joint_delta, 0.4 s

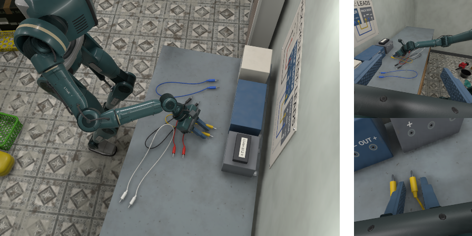R joints 47 34 -53 77 -164 55 54, 673 -272 837, 75 -13 -64, -17 -99 1, 29. L joints 29 40 20 122 -66 89 -33, 372 218 1183, 26 -94 -22, -96 -22 -20, 110. Torso joints 383. Base. Camera 711 -874 2043, -12 47 -88, 97 23 -1

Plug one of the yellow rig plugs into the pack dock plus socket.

R501500497497501496502471 L499500500500500500500500 B500500500
